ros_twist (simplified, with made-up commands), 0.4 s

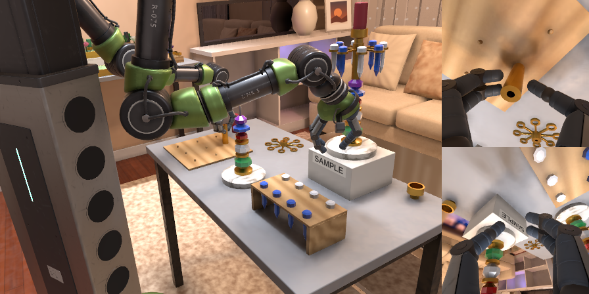R 339 -438 179, 31 14 -94, -42 91 0, 31, tips 0 -24 146, 12 24 147, -12 24 147. L 620 51 45, -16 0 -99, 99 1 -16, 32, tips 0 25 129, 12 -24 131, -12 -24 131. Base. Camera -498 -659 538, 77 51 -39, 52 -85 -7

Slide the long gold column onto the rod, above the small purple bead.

right_twist: {linear: {x: 0.000, y: 0.000, z: 0.000}, angular: {x: 0.00, y: 0.00, z: 0.00}}
right_gripper: {position: 0.031}
right_thumb: {thumb_x: 0.000, thumb_y: 0.000, thumb_z: 0.000}
right_index: {index_x: 0.000, index_y: 0.000, index_z: 0.000}
right_middle: {middle_x: 0.000, middle_y: 0.000, middle_z: 0.000}
left_twist: {linear: {x: 0.000, y: 0.000, z: -0.018}, angular: {x: 0.00, y: 0.00, z: 0.00}}
left_gripper: {position: 0.032}
left_thumb: {thumb_x: 0.000, thumb_y: 0.000, thumb_z: 0.000}
left_index: {index_x: 0.000, index_y: 0.000, index_z: 0.000}
left_middle: {middle_x: 0.000, middle_y: 0.000, middle_z: 0.000}
cmd_vel: {linear: {x: 0.000, y: 0.000}, angular: {z: 0.000}}
